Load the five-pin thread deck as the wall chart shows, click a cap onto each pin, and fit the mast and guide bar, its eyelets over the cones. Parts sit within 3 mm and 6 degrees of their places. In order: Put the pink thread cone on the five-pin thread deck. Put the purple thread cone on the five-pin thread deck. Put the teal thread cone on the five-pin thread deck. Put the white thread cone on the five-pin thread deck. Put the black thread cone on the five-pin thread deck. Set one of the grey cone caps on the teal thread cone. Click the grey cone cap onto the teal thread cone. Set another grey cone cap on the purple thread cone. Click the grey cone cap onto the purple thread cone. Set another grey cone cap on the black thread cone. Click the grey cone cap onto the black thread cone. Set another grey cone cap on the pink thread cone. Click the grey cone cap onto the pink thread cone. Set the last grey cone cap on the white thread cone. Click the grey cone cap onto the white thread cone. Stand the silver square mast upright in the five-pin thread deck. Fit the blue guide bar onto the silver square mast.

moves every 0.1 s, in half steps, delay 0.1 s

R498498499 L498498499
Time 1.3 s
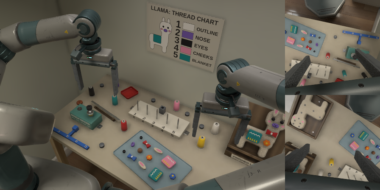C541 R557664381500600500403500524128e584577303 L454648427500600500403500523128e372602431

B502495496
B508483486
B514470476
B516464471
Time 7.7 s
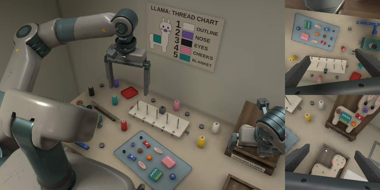C541 R586668372518590539596492473128e617634278 L483648427500600500405500532128e402602438

R486480519512528504500e504494531
R487482516510524504500e505494528
R489484515510520504500e503496525
R492484512508516503500e502494521
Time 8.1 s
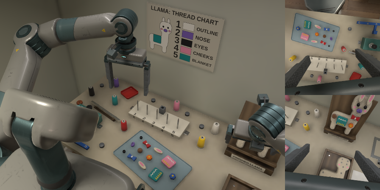C541 R584665375522588542591497459128e618633283 L483648427500600500405500532128e402602438

R493486509507514501500
R494488507507510501500
R493492505504508500500
hold
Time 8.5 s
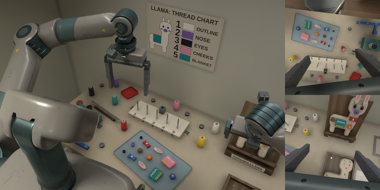C541 R584664376524587544588500453128e618633284 L483648427500600500405500532128e402602438

R496496500
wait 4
R495496498
hold
R495494498
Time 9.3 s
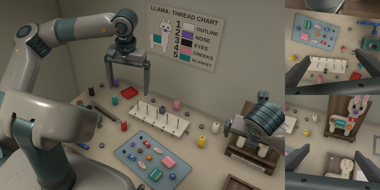C541 R584663376524587544588500452128e618633285 L483648427500600500405500532128e402602438

hold
hold
hold
R486508523500500500496 L492510518504484499496e483486496
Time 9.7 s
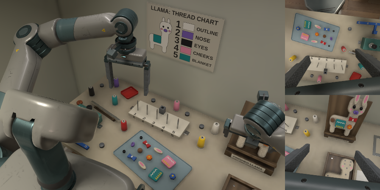C541 R583663376524587544588500452128e618632286 L483648427500600500405500532128e402602438

R474520549500500500489 L486524540505466496491e468484496
R459534581 L475538568508442493500
R449544604500500500493 L468550588509428490494
R442550618 L466556598510418487500
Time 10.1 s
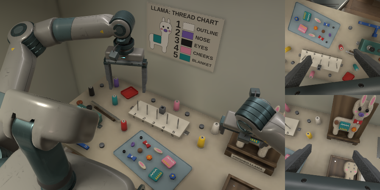C541 R579668387524587543588500452110e619634300 L481653436502600504400502507113e395601438

R439552621502500499493e485524650 L467560601510414487494
R439552621 L467560601511412485500
R439552621502500499493 L467558601510412483494
R439552623 L465558602510412481500e455534505
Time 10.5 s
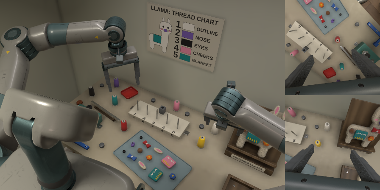C541 R569676407524587543588500452096e616638324 L476664452506599511409510460101e387607439

R439552623502500499493 L466560604507412480494e457536504
R440552625 L466560604506414478500
R439552623502500499493 L466560604506414476494
R439552623 L466558604505414474500
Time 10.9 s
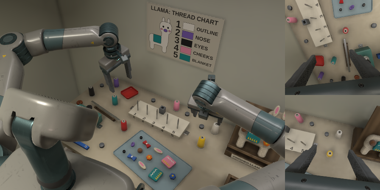C541 R560685427524587543588500452082e608643345 L471673469510598518440521423089e380612440

R439552623503500501493 L466558604504414473495
R440552625 L465560602503414471500
R442552624503500501493e425528599 L467560601503416471494
R442552624 L467558601503416469500
